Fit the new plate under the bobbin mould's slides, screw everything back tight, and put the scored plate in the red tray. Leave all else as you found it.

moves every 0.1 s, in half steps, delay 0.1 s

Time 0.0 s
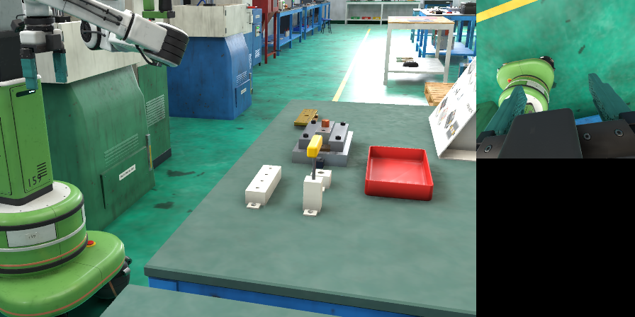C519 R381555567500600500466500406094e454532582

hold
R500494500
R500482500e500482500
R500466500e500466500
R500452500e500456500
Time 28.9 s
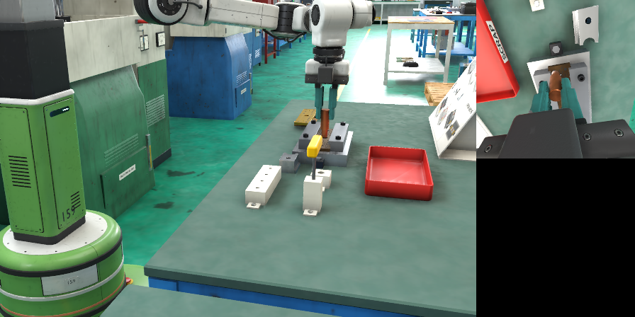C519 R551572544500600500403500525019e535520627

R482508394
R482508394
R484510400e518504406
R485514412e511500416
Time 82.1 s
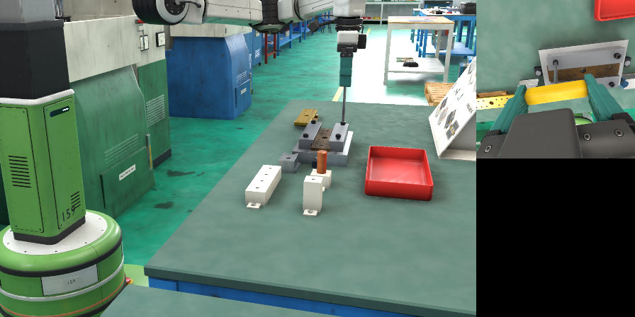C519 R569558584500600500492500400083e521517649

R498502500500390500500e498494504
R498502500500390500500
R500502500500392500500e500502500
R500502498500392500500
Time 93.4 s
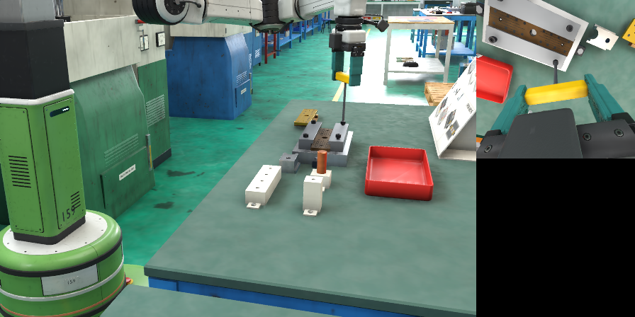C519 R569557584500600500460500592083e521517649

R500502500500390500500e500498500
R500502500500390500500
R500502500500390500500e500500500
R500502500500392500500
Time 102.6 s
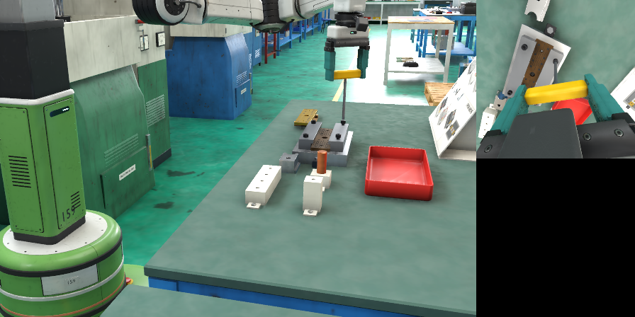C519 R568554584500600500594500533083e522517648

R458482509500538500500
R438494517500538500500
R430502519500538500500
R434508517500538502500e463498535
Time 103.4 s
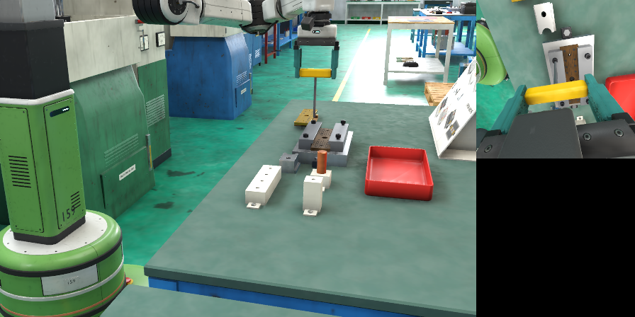C519 R550555588500600500596500472083e512518658

R500500502500602500500e500492500
R500500500500604500500
R500500500500604500500e500488502
R500498500500604500500
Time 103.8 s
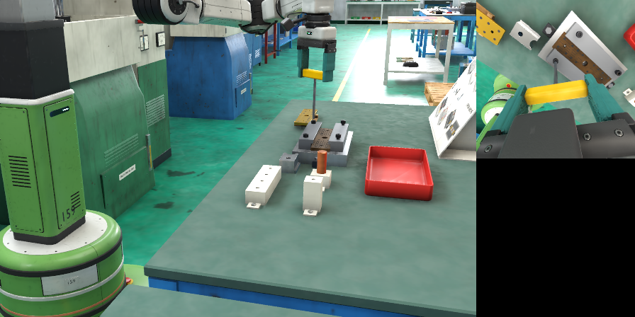C519 R550556588500600500551500414083e511518659

R500498500500604500500e502510496
R500498500500606500500
R500500500500606500500
R500498500500604500500e500492502
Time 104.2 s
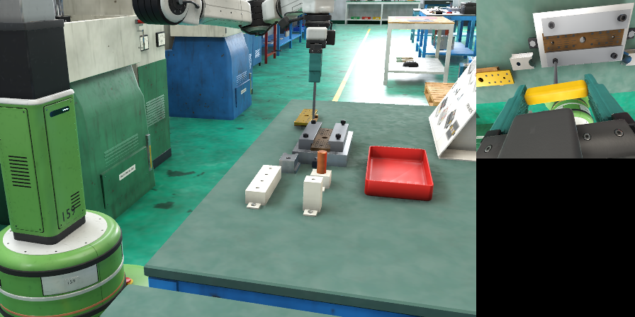C519 R550556589500600500475500403083e511519658

R500500500500604500500
R500498500500606498500
R500498500500606498500
R500498500500604500500
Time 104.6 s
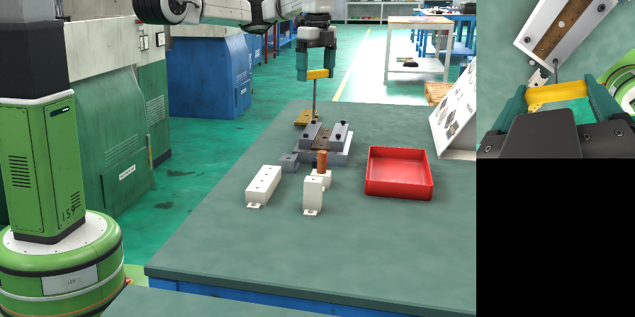C519 R550556589500600500414500450083e511518659

R500500500500604500500
R500500498500606500500
R500500498500606500500
R500498500500604500500
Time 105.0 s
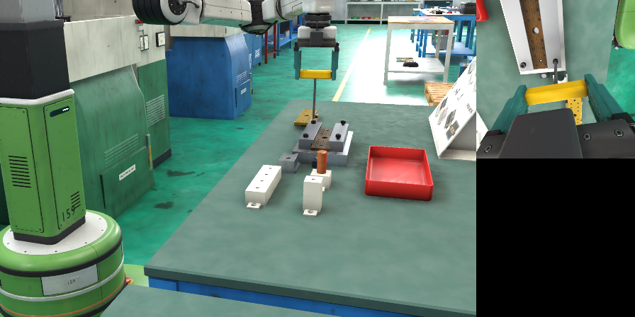C519 R550556588500600500403500526083e511518658

R500498500500604500500e500490502
R500498500500606498500e498500502
R500500500500606498500
R498500500500604500500
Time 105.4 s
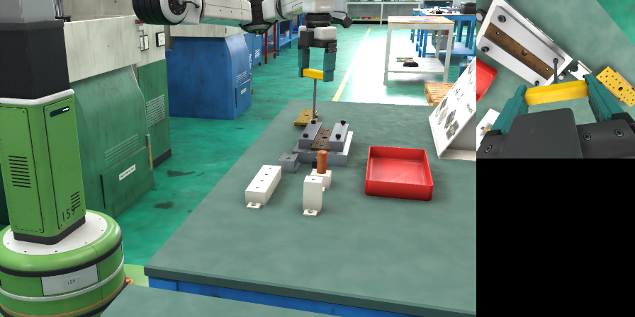C519 R550556588500600500450500587083e512518658

R498500500500604500500
R500498498500598500500
R500498500500562500500
hold
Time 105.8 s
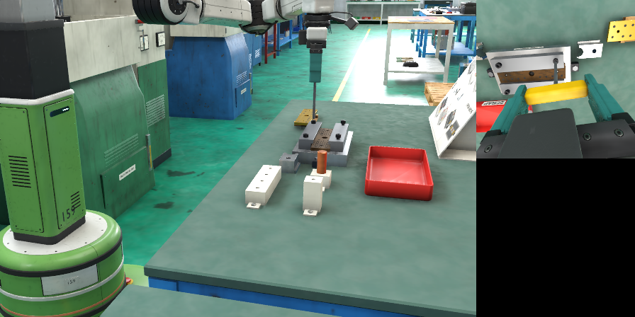C519 R550556588500600500520500598083e511518658

R500500500500504500500
hold
hold
R498504500
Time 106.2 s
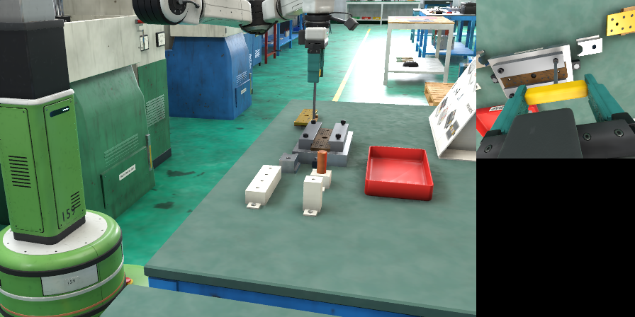C519 R550556588500600500524500597083e512518658

R498508500
R500512500500492500500e498498502
R500510500500478500500e498486504
R500506500500446500500e498490504
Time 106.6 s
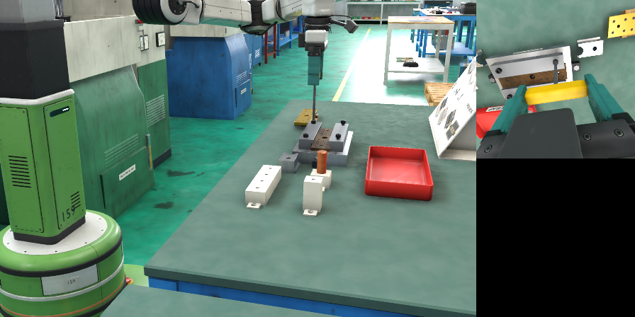C519 R550558588500600500520500598083e511519658

R500502500500412500500
R500502500500394500500
R500502500500392500500e500508498
R500502500500392500500
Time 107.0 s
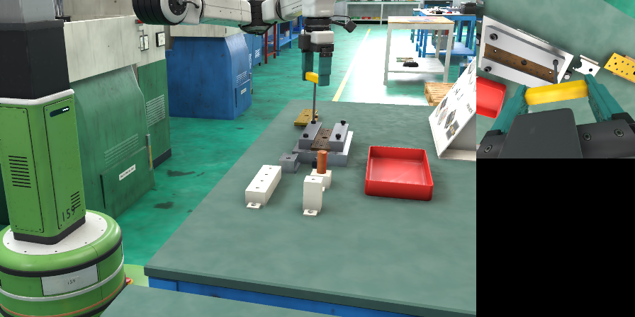C519 R550558588500600500456500590083e511518659

R500502500500392500500e498492504
R500502500500392500500
R500502500500392500500e500498500
R500502500500394500500
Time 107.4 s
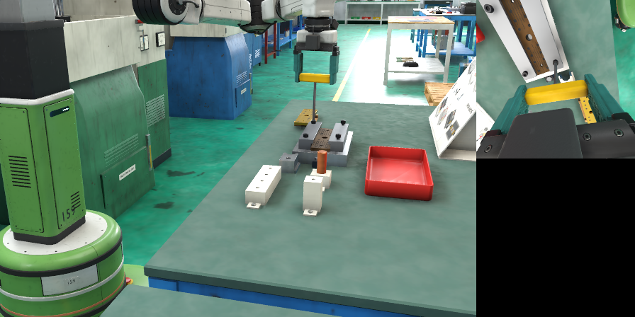C519 R550558588500600500405500531083e511518659

R498502500500394500500
R498502500500392500500e498506502
R500502500500392500500e498492504
R500502500500392500500e498492504
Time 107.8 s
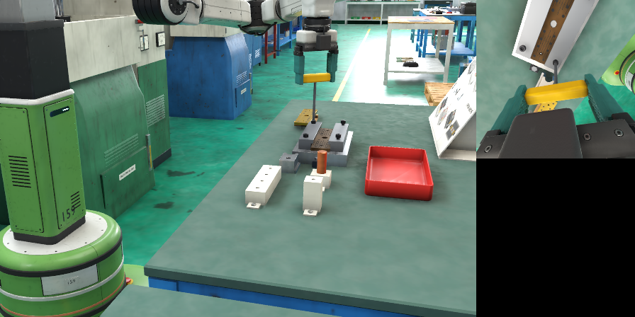C519 R550558589500600500412500453083e511519659

R500502500500392500500
R498502500500392500500e498506502
R498502500500392500500
R498502500500394500500e500500500
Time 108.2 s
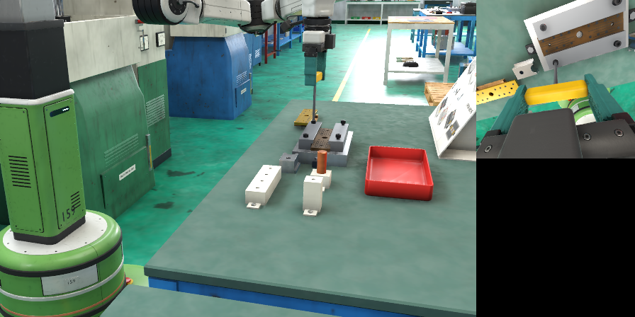C519 R550558589500600500463500407083e511518659

R500502500500394500500e500490502
R500502500500392500500
R500502500500392500500e500502500
R500502500500392500500
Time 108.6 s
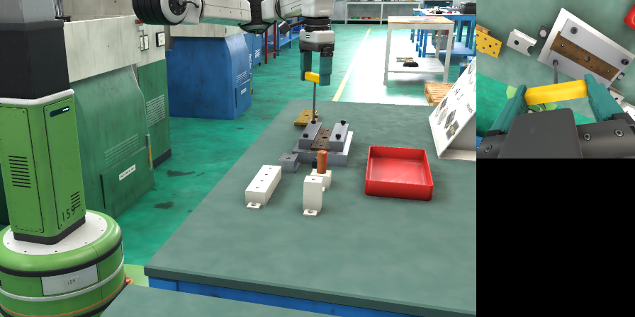C519 R550558588500600500541500409083e511518659

R500502500500392500500
R500502500500392500500e500500500
R500502500500392500500e498490504
R500502500500392500500
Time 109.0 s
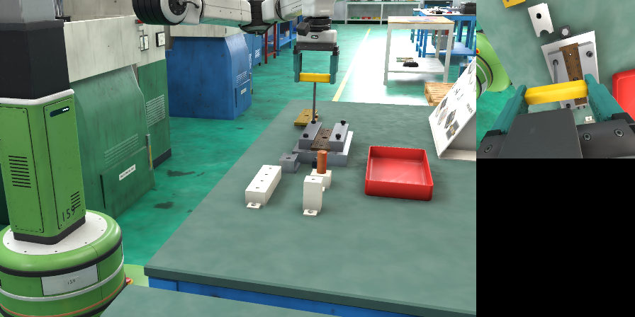C519 R550558588500600500597500477083e511518659

R500500500500402500500e500502500
R500492500500452500500
R498482500500508500500e502502498
R498482500500558500500
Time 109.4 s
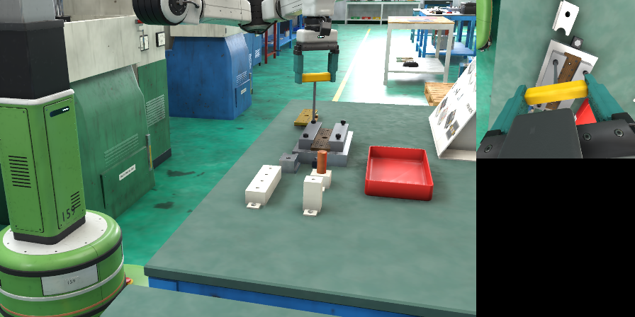C519 R550558588500600500596500528083e511518659

R500494500500592500500
R500498500500606500500
R500498500500606500500e500492502
R500500500500608500500
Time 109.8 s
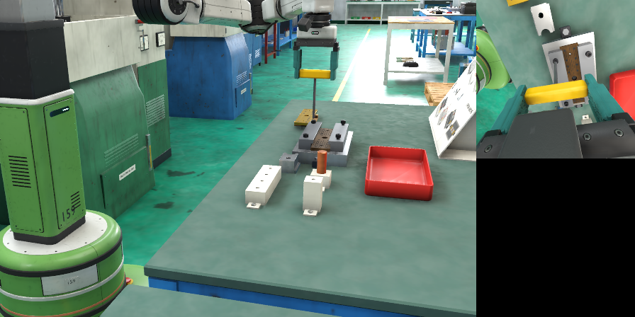C519 R550555588500600500592500461083e511518658

R500500500500608500500e502508496
R500498500500608500500
R500498500500608500500
R500500502500608500500e500492500
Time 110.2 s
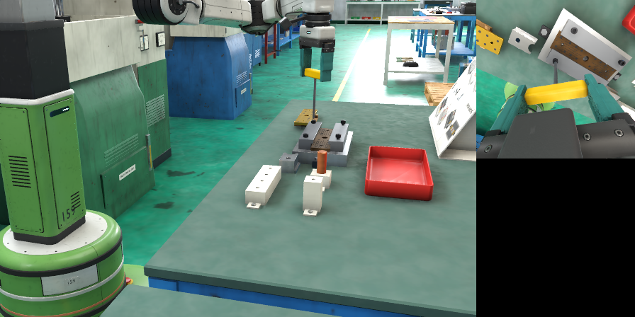C519 R550555588500600500535500407083e511519658

R500500500500606500500
R500498500500606500500
R500498500500608500500
R500500500500608500500
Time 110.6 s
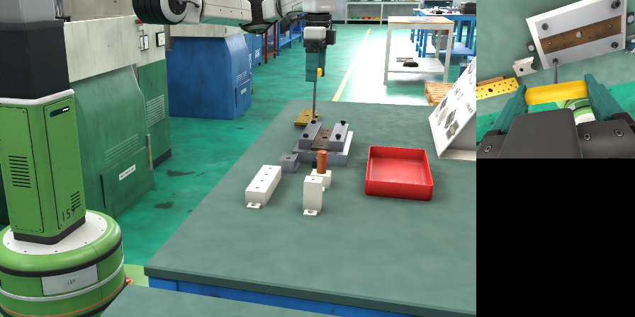C519 R550555589500600500458500409083e511518658

R500500500500608498500
R500500500500608498500
R500498500500608500500
R500498500500608500500
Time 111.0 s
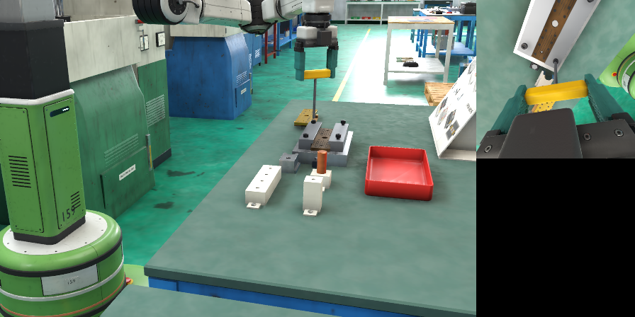C519 R550556589500600500409500459083e511518659

R500498500500608500500e500490502
R498500500500608500500e500502500
R500500498500608500500
R500498498500608500500
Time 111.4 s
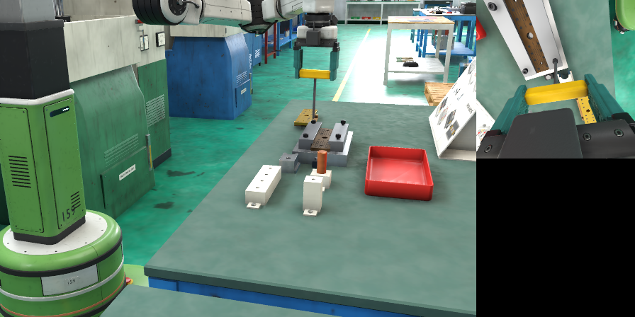C519 R550556589500600500412500547083e511518659

R500498500500608500500
R498500500500608500500e500492500
R498500500500608500500
R500498500500608498500
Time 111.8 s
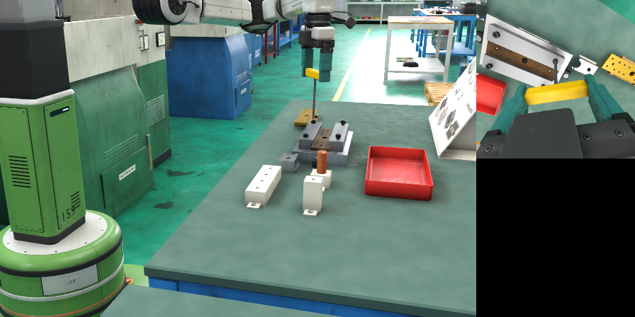C519 R550556588500600500463500593083e512518658

R500498500500600500500e500508500
R500498500500562500500
R500500500500522500500
hold
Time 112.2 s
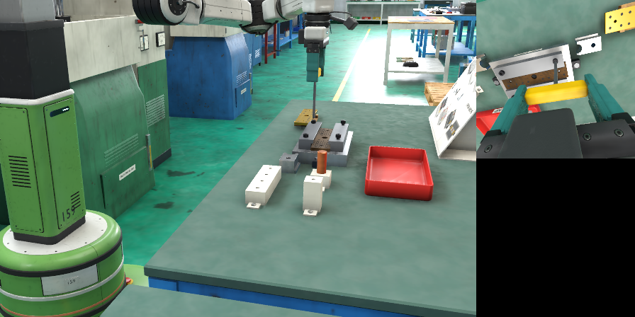C519 R550555588500600500530500595083e512518658

R498500500500500500500
hold
R500504498
R500510498e500492500
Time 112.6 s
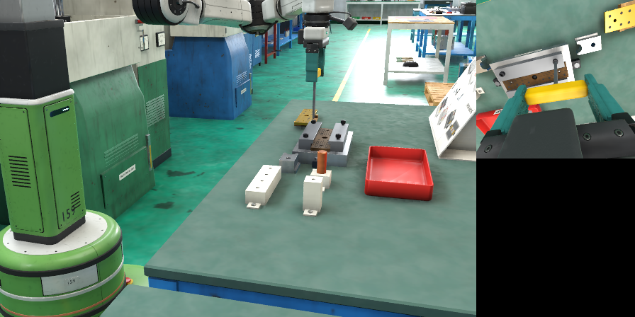C519 R550556588500600500530500595083e512518658

R500512498500492500500e496492506
R500510500500478500500
R500506500500446500500
R500502500500412500500
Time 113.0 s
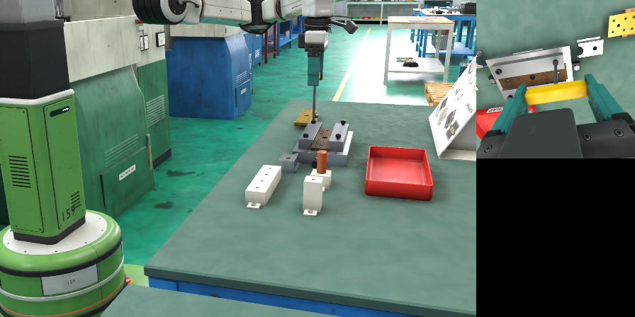C519 R550558588500600500523500597083e511518659

R500502500498394500500e498496502
R500502500500390500500
R500502500500390500500e500498500
R500502500500390500500
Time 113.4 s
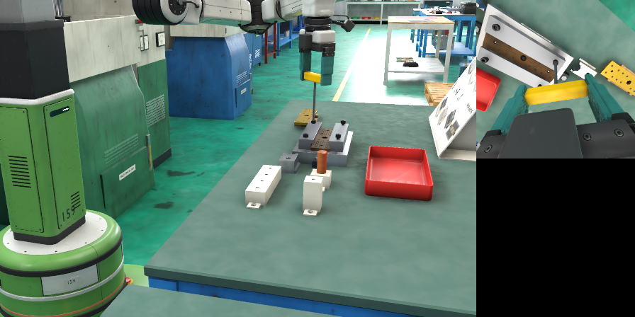C519 R550558588500600500444500583083e511518659

R500502500500390500500e498506502
R500502500500390500500
R498502500500392500500e500494500
R498502500500392500500e498490504
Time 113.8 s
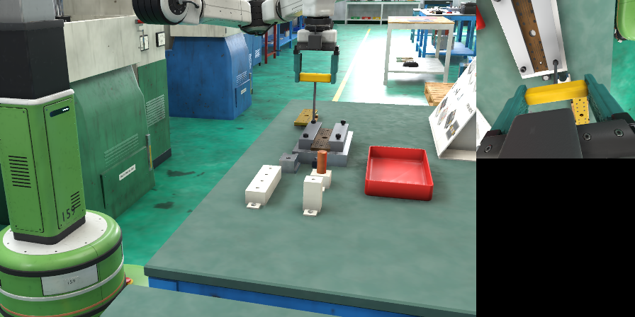C519 R550558588500600500401500516083e511519658

R498502500500390500500
R500502500500390500500
R500502498500390500500e500508500
R500502500500390500500e500498500
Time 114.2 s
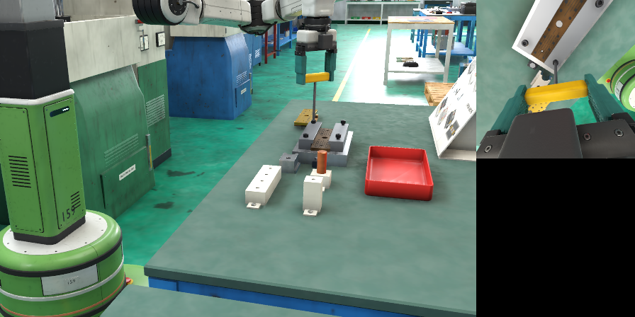C519 R550558588500600500420500440083e511519659

R498502500498390500500e498488502
R498502500498390500500
R498502498500392500500
R500502498500392502500e504508494
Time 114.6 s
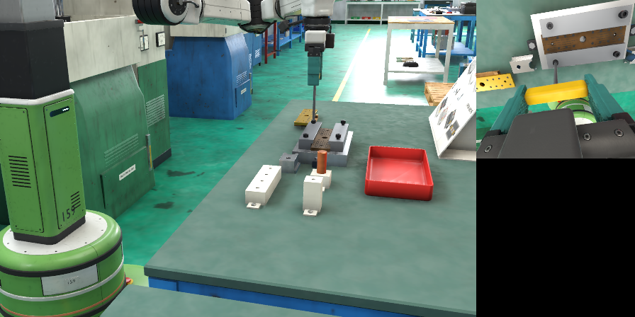C519 R550558589501600500480500402083e511517659

R500502498498390500500
R498502500498390500500e496496504
R500502498498390500500
R500502498500390500500e500496502
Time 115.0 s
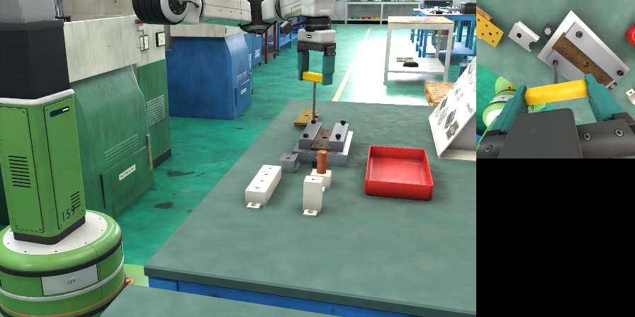C519 R550558588500600500565500424083e511518659

R500502498500392500500
R500502500498392500500
R500502498498390500500e498512500
R500500498500400500500
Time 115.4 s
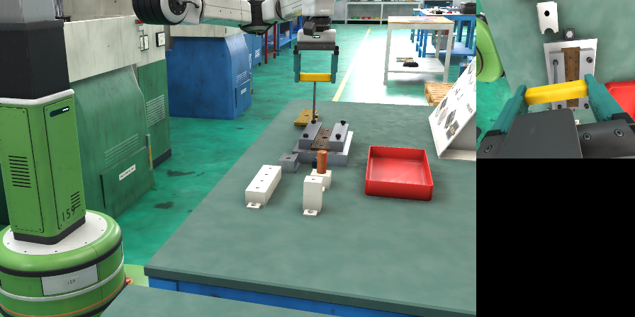C519 R550558588500600500600500495083e511518659

R498492498500450500500
R498482500498508500500
R498482500498558500500
R500494500500590500500
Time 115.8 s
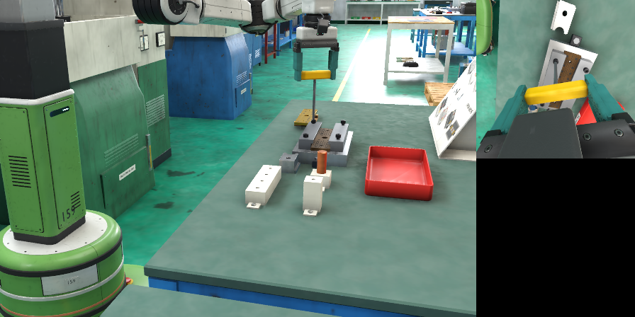C519 R550555588500600500599500517083e512518658

R500500500500604500500
R500500500500608500500
R500498502500608500500
R500498500500608500500
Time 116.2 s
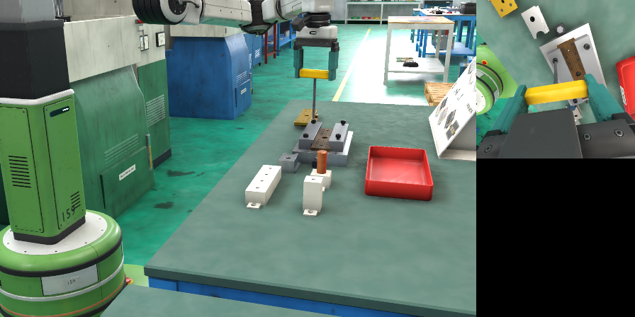C519 R550555588500600500582500443083e511518658

R500498500500608500500e500492502
R500500500502608500500
R500500502502608500500
R500498500500608500500
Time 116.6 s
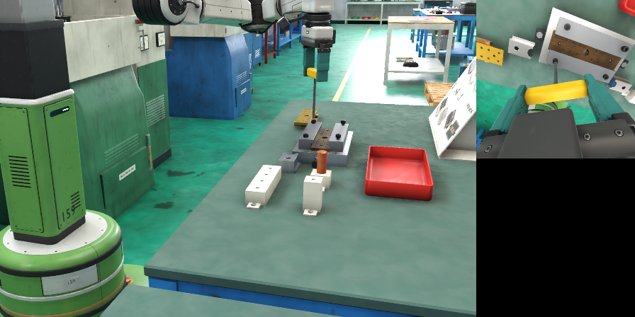C519 R550555588500600500525500403083e512518658

R500498500500606500500
R500498500500606500500
R500500500500608500500
R500500500500608500500
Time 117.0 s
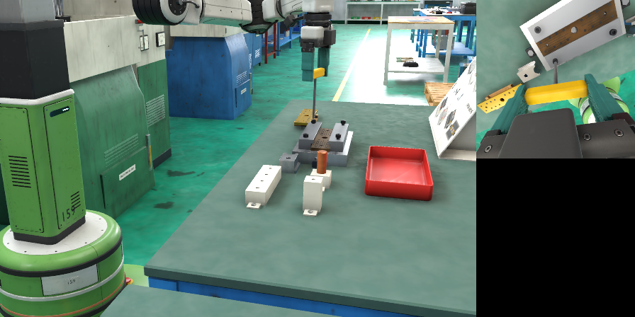C519 R550555588500600500440500420083e512518658

R500500500500608500500e500494500
R500498500500608500500
R500498500500608500500e500504500
R500500498500608500500
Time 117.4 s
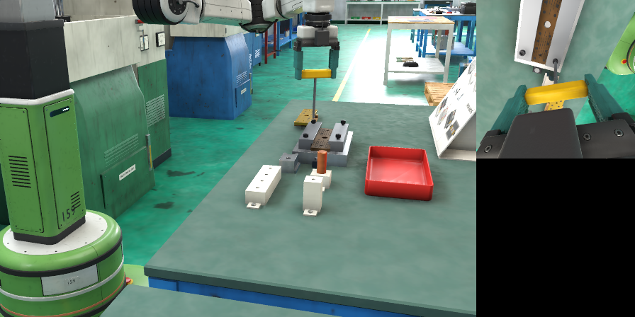C519 R550555588500600500401500488083e512517658

R500500498500608500500
R500498500500608500500
R500498500500608500500e498494504
R498498500500608500500
